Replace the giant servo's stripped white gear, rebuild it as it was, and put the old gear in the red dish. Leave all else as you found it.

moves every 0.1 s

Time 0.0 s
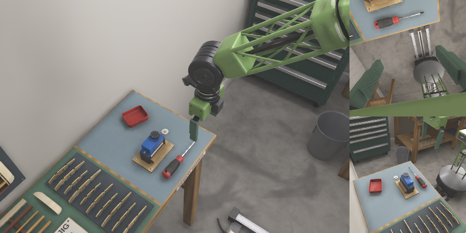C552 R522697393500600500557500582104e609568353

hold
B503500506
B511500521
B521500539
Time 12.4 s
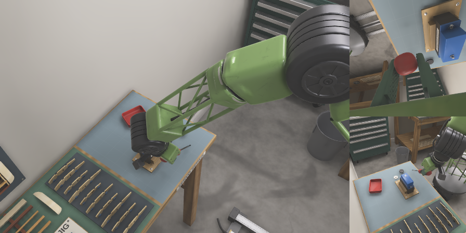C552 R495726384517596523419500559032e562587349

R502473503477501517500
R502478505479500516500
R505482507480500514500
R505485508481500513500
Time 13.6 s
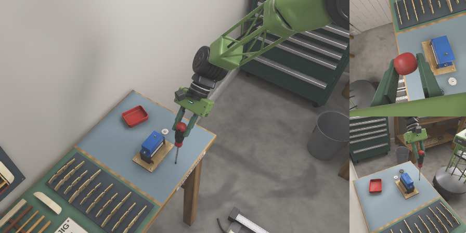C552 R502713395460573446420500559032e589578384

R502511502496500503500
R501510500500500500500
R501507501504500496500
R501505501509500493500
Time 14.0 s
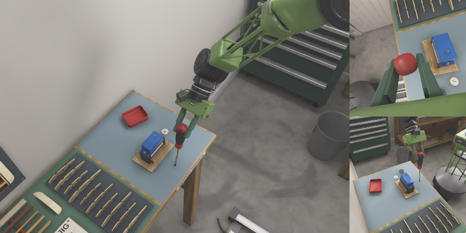C552 R503716396461575446419500559032e588580387

R501506502514500490500
R502506502517500488500
R501506503517500488500
R501505503517500488500
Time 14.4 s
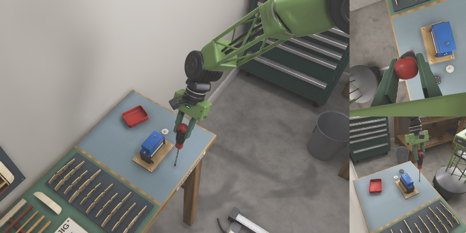C552 R504717396473588461419501559031e588577379

R501505504518500488500
R502504503517500489500
R502504503514500490500
R502503503510501492500
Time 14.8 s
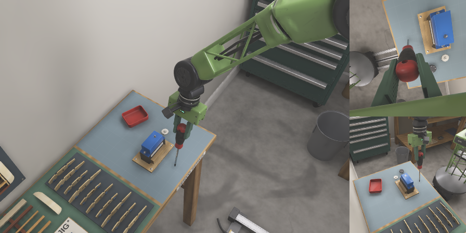C552 R504717397486597482419500559031e586575371

hold
hold
hold
R500497500
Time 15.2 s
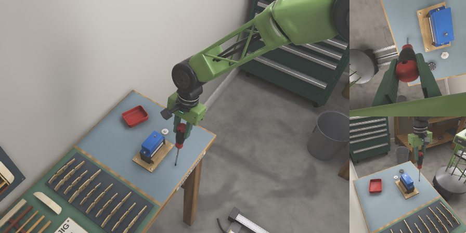C552 R505717398488598484420500560031e586575370

R500491500502502498500
R500486498502508499500
R500484496502515499500
R500482495502523498500
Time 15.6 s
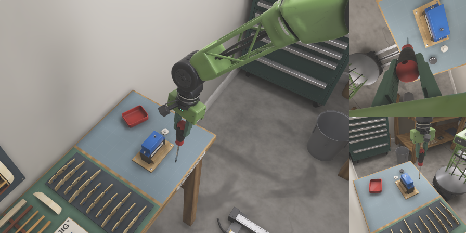C552 R505712397488599489430500572031e589572366

R499480494502528497500
R498479494502529496500
R496479495502530496500
R495480496502531496500
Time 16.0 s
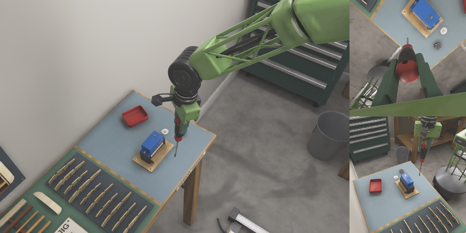C552 R504704395490599496463500593031e592568360

R495478497501532496500
R493478498500533496500
R492478500500535495500
R491478502499536495500
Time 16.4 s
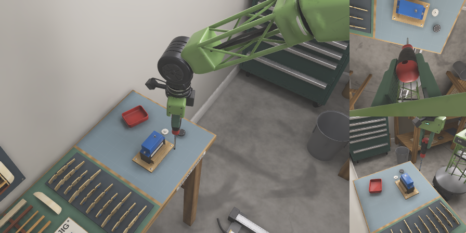C552 R500692394497600501519500598031e593567357

R490484506499537497500
R490492511500538499500
R490497514500539500500
R490499515500539500500
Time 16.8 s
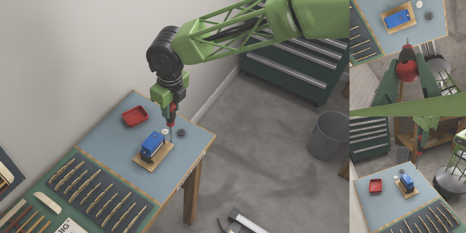C552 R496689399500600501570500571031e590569358

R490500516500538500500
R489501515500538500500
R489501516500538500500
R489499516500538500500
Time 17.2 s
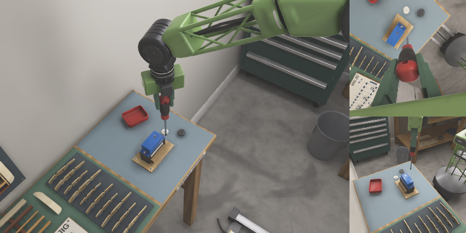C552 R491689406500600501598499522031e586573363

R489500515500538500500
R489500515500538501500
R490500514501537501500
R492502513500536500500
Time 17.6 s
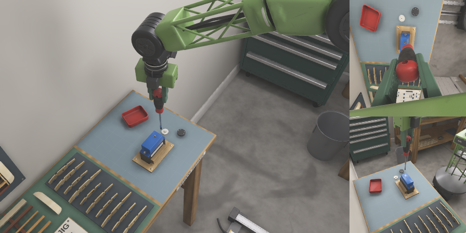C552 R487689412500600501594500465031e582577366

R494507508500535500500
R497511503500535500500
R499512499500536500500
R499514499500537500500
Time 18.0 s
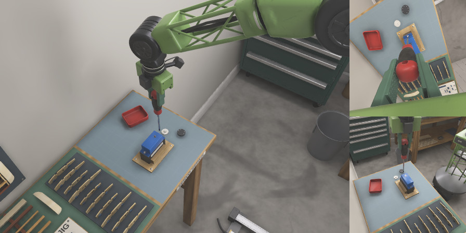C552 R485694413501600500562500422031e579579369

R499512500500531500500
R499509500500523500500
R500508500500514500500
R500508500500506500500
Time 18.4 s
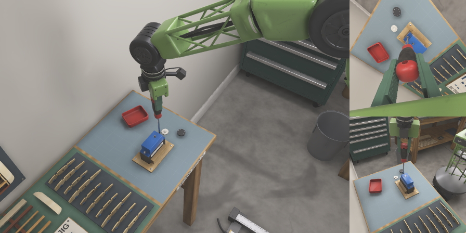C552 R485699413501600500536499407031e577581369

R500504499
hold
hold
hold
R500501501
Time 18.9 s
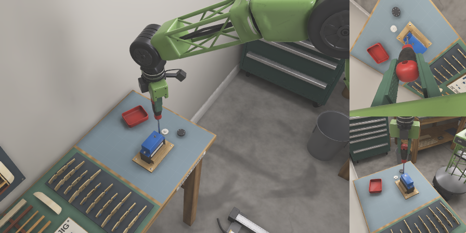C552 R485699413501600500536500407031e577581369

R500503501
R500505500
R500507500
R500505500
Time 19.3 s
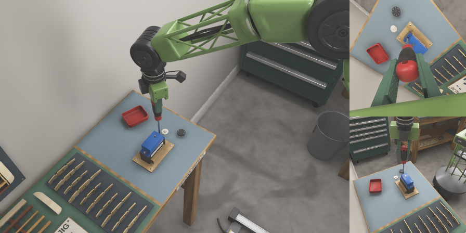C552 R485701413501600500536500407031e576582370

hold
hold
R500503500501483500500
R501503500501466500500
R501503500500459500500
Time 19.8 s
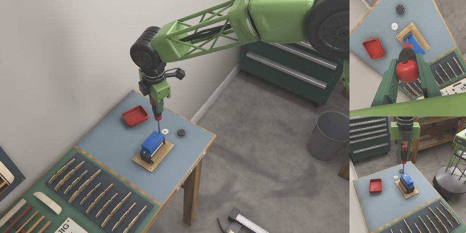C552 R485701413501600500558500418031e576582370

R501503500500458500500
R500503500501458500500
R500502500501459500500
R500502500500459500500
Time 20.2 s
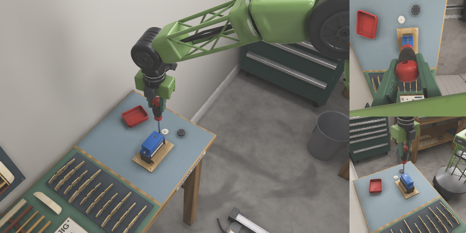C552 R486701413500600501594500467031e577581369

R501502501500460500500
R501502500501460500500
R500502501501460500500
R500502501500460500500
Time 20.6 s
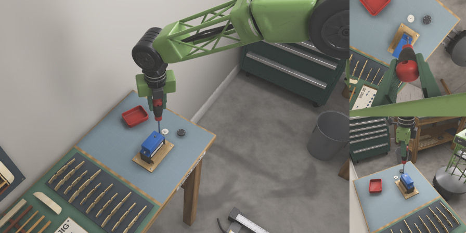C552 R486701413500600501596500527031e577581369

R500502501500460500500
R500502501501460500500
R500502501501459500500
R500502501500459500500
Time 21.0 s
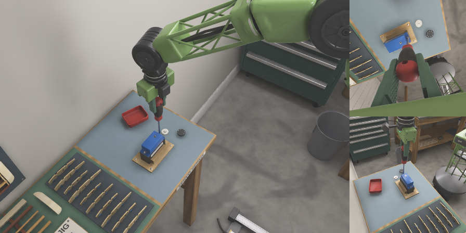C552 R486701413500600500564500577031e577581369

R500502501500460500500
R500502501501460500500
R500502501500460500500
R500502501500460500500
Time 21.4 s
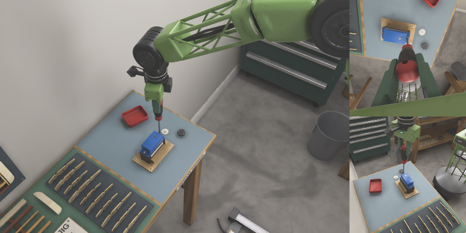C552 R486701413499600500509500600031e577581370

R499502501500460500500
R499502501501460500500
R499502501500460500500
R499502501500460500500
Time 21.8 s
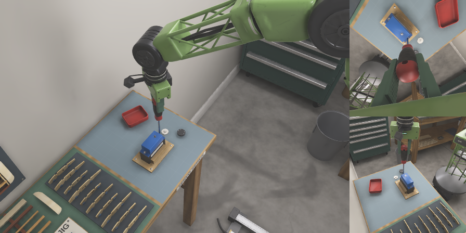C552 R486701414500600500451500587031e577581370

R499502500500460500500
R499502500501460501500
R500502500500459501500
R499502501500459500500
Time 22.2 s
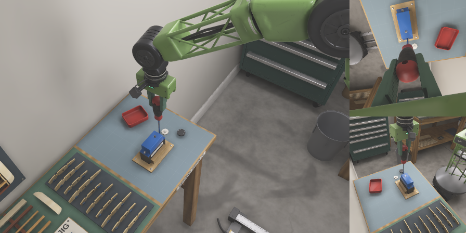C552 R486701414500600499410500544031e577581370

R499502500500459500500
R499502500500459500500
R499502500500459500500
R499502500500458500500
